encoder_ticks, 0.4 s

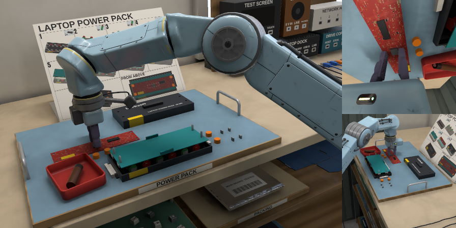R joints -32 51 14 54 -38 91 -73, 583 402 37, -1 -1 -100, -100 1 1, 25. Torso joints 399. Base. Camera -128 553 416, 82 -40 -42, -47 -88 -6
1686,2633,2204,2665,1618,3082,1218,25,399,0,0,2048

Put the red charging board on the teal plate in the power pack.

1687,2638,2204,2662,1619,3078,1219,25,399,0,0,2048
